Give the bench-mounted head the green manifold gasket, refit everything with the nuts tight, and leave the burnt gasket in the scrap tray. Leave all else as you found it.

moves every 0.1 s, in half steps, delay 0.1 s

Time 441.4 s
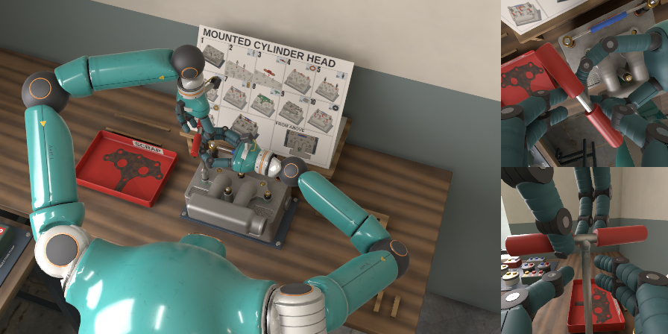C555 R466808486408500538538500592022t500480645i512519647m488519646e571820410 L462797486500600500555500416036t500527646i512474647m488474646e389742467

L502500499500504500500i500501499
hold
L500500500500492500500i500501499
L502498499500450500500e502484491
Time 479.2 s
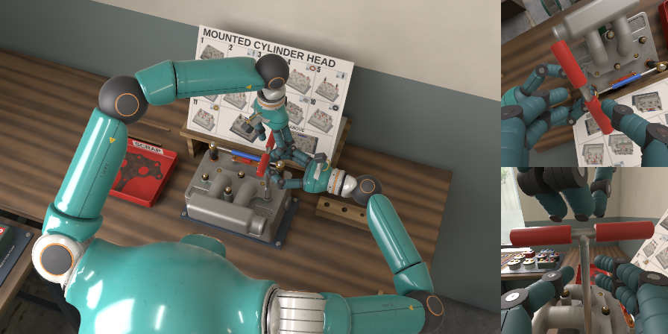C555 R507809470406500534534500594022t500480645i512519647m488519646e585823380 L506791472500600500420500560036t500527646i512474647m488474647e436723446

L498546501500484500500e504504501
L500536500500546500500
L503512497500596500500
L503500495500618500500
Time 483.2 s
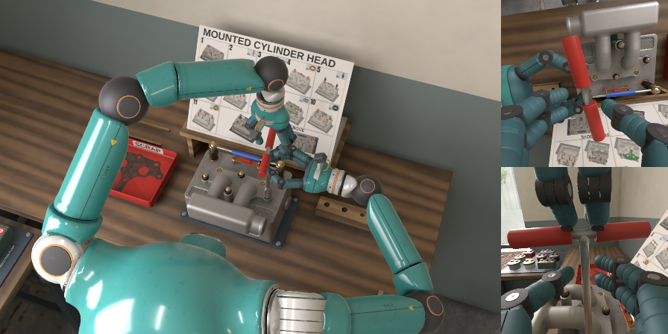C555 R507809470406500534534500594022t500480645i512519647m488519646e585823380 L505796472500600500415500553036t500527646i512474646m488474647e436724446

L503512497500596500500
L503502495500616500500e490518522
L502500493500620500500
L502498493500622500500
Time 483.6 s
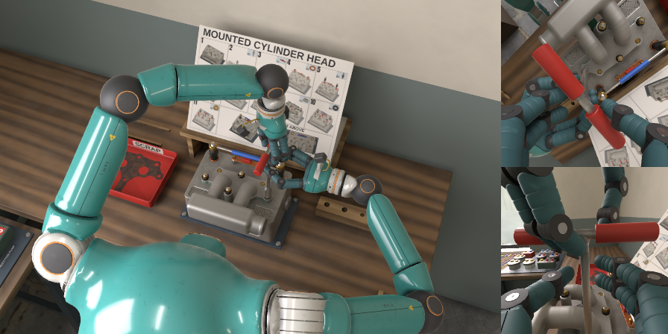C555 R507808470406500534534500594022t500480645i512519647m488519646e585823380 L506797471500600500489500599037t500527646i512474647m488474647e434728451

L501504496500620500500
L499500496500620500500
L496498495500622500500
L496500495500622500500e493518519
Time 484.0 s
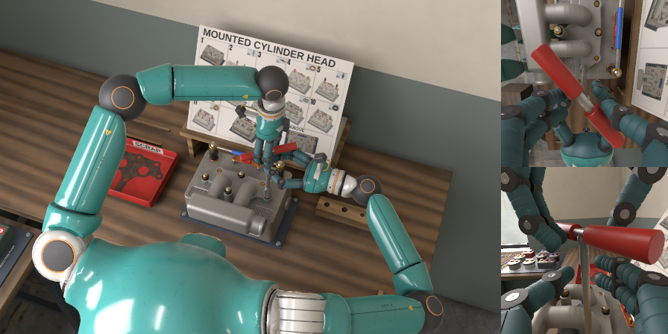C555 R507809470406500534534500594022t500480645i512519647m488519646e584823380 L506798470500600500562500578037t500527646i512474647m488474647e432733457

L495500495500622500500
L493500498501622502500
L496496499500622500500
L494500500500620500500
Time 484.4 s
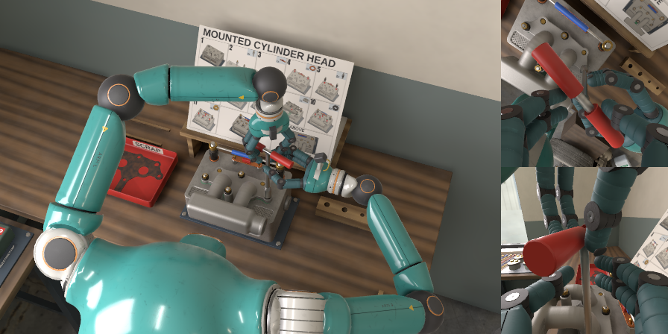C555 R507808470406500534534500594022t500480645i512519647m488519646e585823380 L505797469500600500600500499037t500527646i512473647m488474647e430738461

L494500502500620500500i500501500e494518514
L495500504501620502500
L497500503501604502500
L500498500500522500500
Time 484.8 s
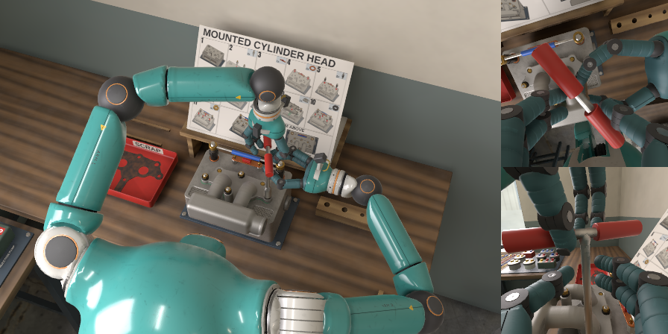C555 R507809470406500534534500594022t500480645i512519647m488519646e585823380 L503797470500600500566500425037t500527646i512473647m488474647e429742464

L503494497500432500500
L505480496500388500500e504468478
L505468496500380500500e507462473
L506468498499378498500e507462473
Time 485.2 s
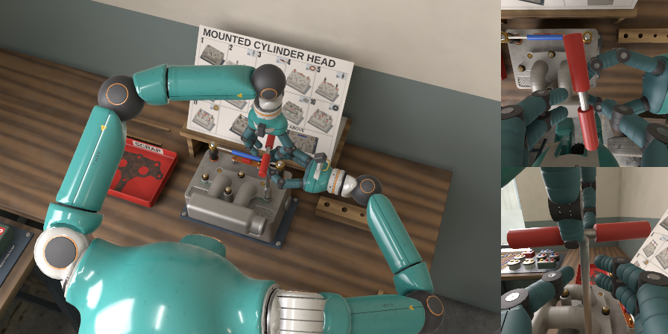C555 R507808470406500534534500594022t500480645i512519647m488519646e585823380 L504793469500600500598500481036t500527646i512474647m488474647e430737460

L506482500499378498500
L507490502500378500500
L505496503500380500500
L505500503500380500500
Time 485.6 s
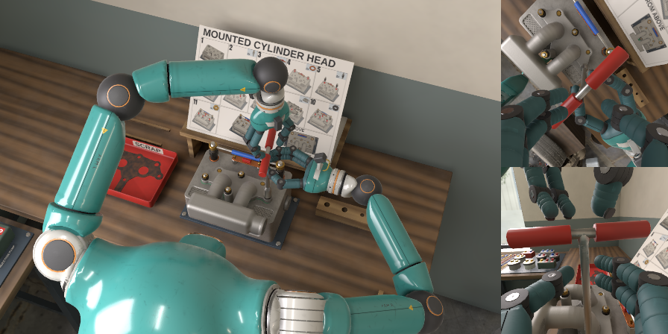C555 R507809470406500534534500594022t500480645i512519647m488519646e585823380 L506791469500600500576500565036t500527646i512474647m488474647e432732456

L504500505500378500500
L502500506500378500500e508478477
L500500506500378500500
L500500506500380500500
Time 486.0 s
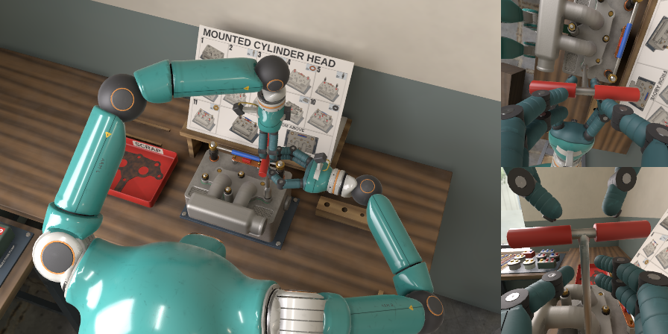C555 R507809470406500534534500594022t500480645i512519647m488519646e585823380 L506791471500600500496500600036t500527646i512474647m488474647e434727451

L499500504500380500500
L497500505500380500500
L495504505500388500500e511476474
L499526502500430500500
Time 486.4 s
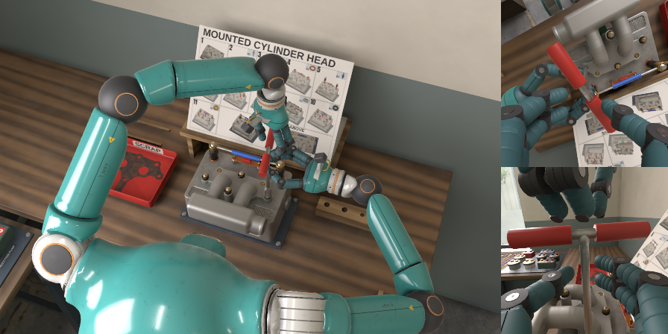C555 R507809470406500534534500594022t500480645i512519647m488519646e585823380 L505791472500600500421500561036t500527646i512474647m488474647e436723446

L500544500500482500500
L500540500500546500500
L503512497500596500500
L503500495500616500500
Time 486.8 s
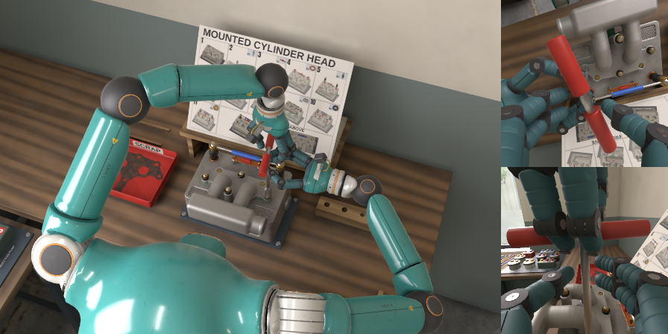C555 R507809470406500534534500594022t500480645i512519647m488519646e585823380 L506797471500600500447500585036t500527646i512474647m488474647e435726449

L502500493500620500500
L500500494500620500500
L500500494500622500500
L498500494500622500500
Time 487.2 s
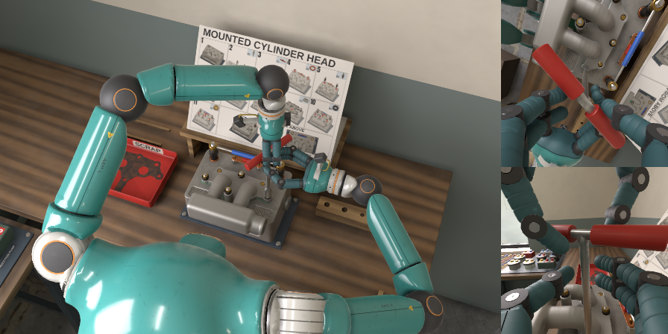C555 R507809470406500534534500594022t500480645i512519647m488519646e585823380 L506798470500600500522500598036t500527646i512474647m488474647e433731454

L496500495500622500500e491518519
L495500497500620500500
L495500497500622500500
L495498497500622500500
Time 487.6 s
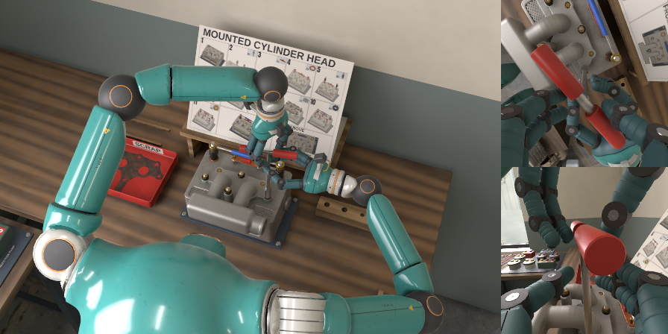C555 R507809470406500534534500594022t500480645i512519647m488519646e585823380 L505798469500600500590500543037t500527646i512474647m488474647e431736459

L495500497500622500500
L496500499500620500500e494518514
L494500502501620502500
L495500504501620502500
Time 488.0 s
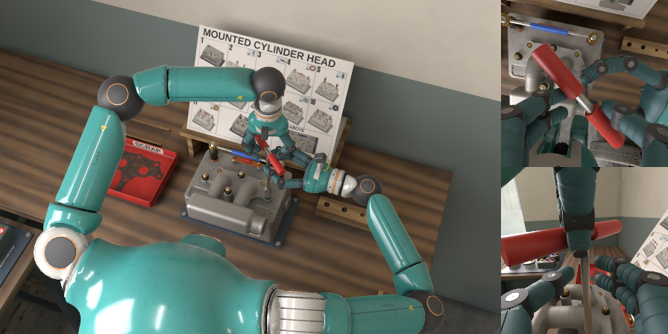C555 R507809470406500534534500594022t500480645i512519647m488519646e585823380 L504798469500600500590500456037t500527646i512474647m488474647e429740462

L495500504500614500500
L497500503500572500500
L498500501500526500500
L500500500
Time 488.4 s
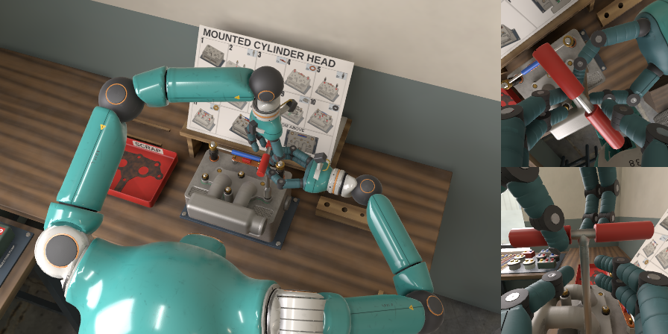C555 R507809470406500534534500594022t500480645i512519647m488519646e585823380 L503798470500600500554500416037t500527646i512474647m488474647e429743464

hold
L500500500500492500500
L501498498500450500500e504484491
L505494496500404500500
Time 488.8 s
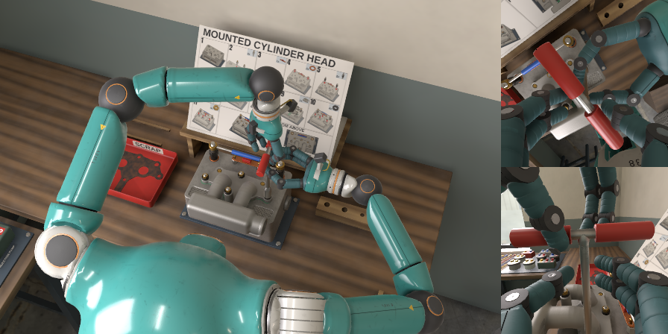C555 R507809470406500534534500594022t500480645i512519647m488519646e585823380 L503798470500600500566500425036t500527646i512474647m488474647e429742464

L507478496500382500500
L505468496500380500500
L506468498499380498500
L506480500499378498500e507468475
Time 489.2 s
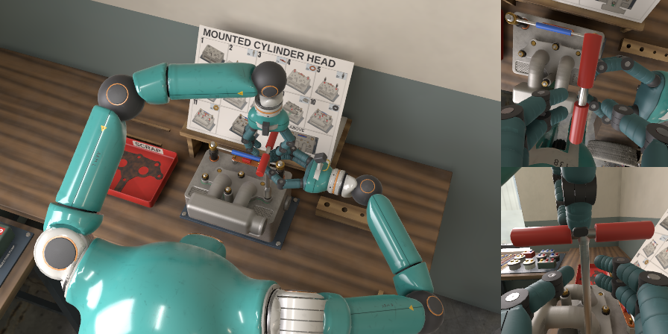C555 R507809470406500534534500594022t500480645i512519647m488519646e585823380 L505792469500600500600500503036t500527646i512474647m488474647e430736459

L505492503500378500500e509470474
L505496503500378500500
L505502505500378500500
L504498505500378500500
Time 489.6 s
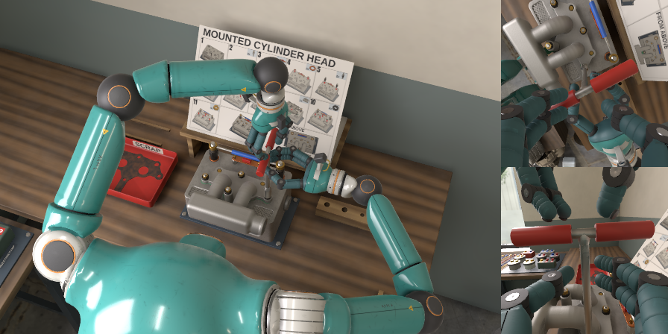C555 R507809470406500534534500594022t500480645i512519647m488519646e585823380 L506791470500600500559500581036t500527646i512474647m488474647e432731454

L502500506500380500500
L501500504500380500500
L499500504500380500500e513474471
L498500507500378500500
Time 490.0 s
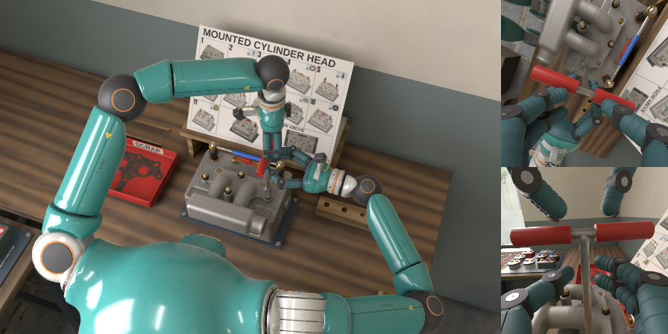C555 R507809470406500534534500594022t500480645i512519647m488519646e585823380 L506791471500600500474500597036t500527646i512474647m488474647e434726450

L498500507500378500500
L497504503500388500500
L496526501500430500500
L498544501500480500500
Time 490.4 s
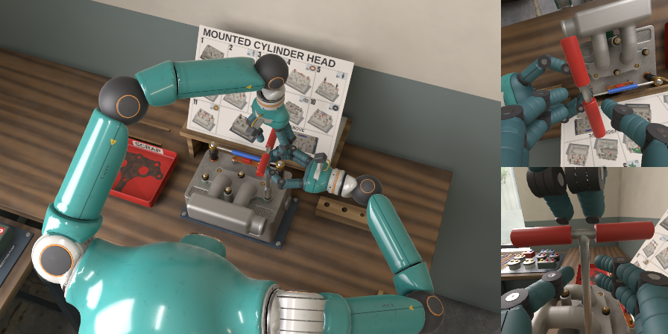C555 R507808470406500534534500594022t500480645i512519647m488519646e585823380 L505793472500600500415500553036t500527646i512474647m488474647e436723445

R501502502500490500500 L502536499500540500500
R501502504500480500500 L504512499500584500500
R499500504500478500500 L503502497500604500500
R499500504500478500500 L501500496500608500500
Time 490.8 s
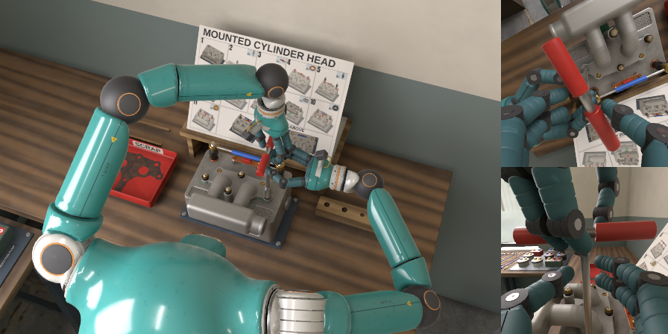C555 R507809470403500523523500597022t500480645i512519647m488519646e583823386 L506798471500600500451500587036t500527646i512474647m488474647e435727450

R501500504500476500500 L500500494500608500500
R501500504500476500500e475508545 L501500496500608500500
R499500504500476500500 L501500496500606500500
R499500504499478498500 L498500494500608500500
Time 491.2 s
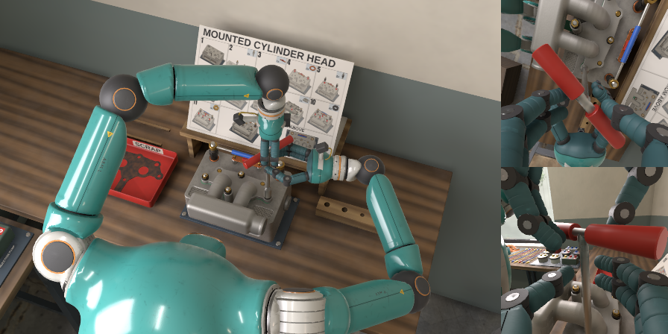C555 R507809471400499506506500600022t500480645i512519647m488519646e578824395 L506798470500600500528500596036t500527646i512474647m488474647e433731455

R501500502499488498500 L496500495500608500500e492514515
R500500500500496500500 L496500495500606500500
L496498495500606500500
L495500497500608500500i500501500
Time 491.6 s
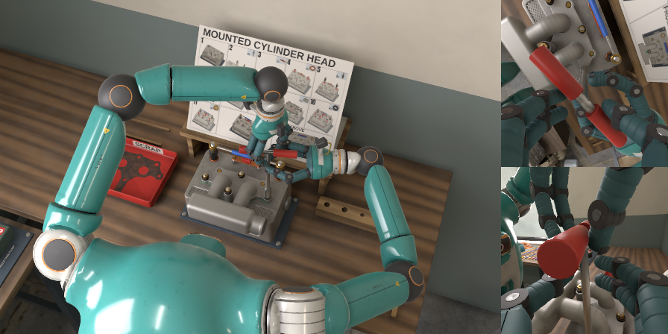C555 R507808471400500500500500600022t500480645i512519647m488519646e577823398 L505798469500600500589500546038t500528646i512473647m488474647e431735458

L496500499500608500500
L496500499500608500500t500498499
L496500501500598500500t500497499i500504499e495514510
L496498501500586500500
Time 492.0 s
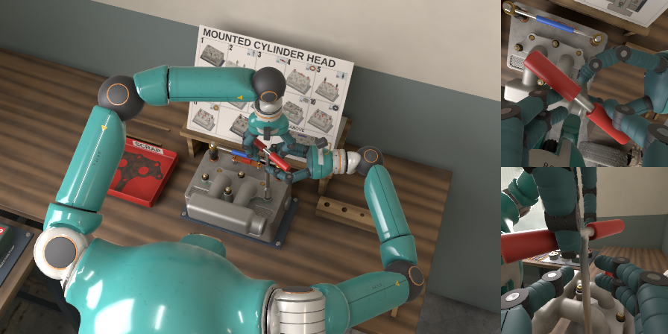C555 R507808471400500500500500600022t500480645i512519647m488519646e577823398 L504798469500600500596500473041t500530646i512469648m488474647e429740462

L496498501500568500500t500494498i500507498m500503499
L496498501500552500500t500488497i500512497m500508498
L498498501500538500500t500482495i500517496m500512497
L500498500500526500500t500481494i500518495
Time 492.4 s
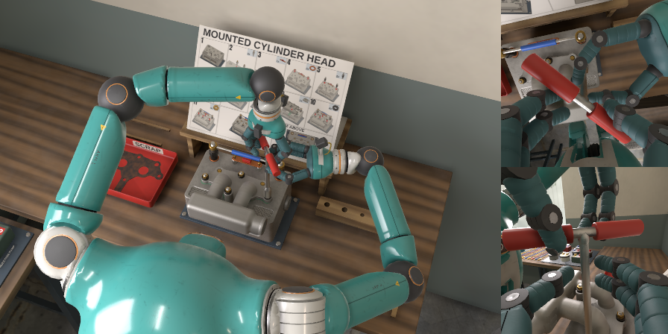C555 R507809471400500500500500600022t500480645i512519647m488519646e577823398 L504798469500600499579499439038t500529646i512468648m488480645e429742463

Lt500483495
L500496500502508499500t500487496i500516496m500501500
Lt500490498i500514497m500497501
Lt500493498i500512497m500495501
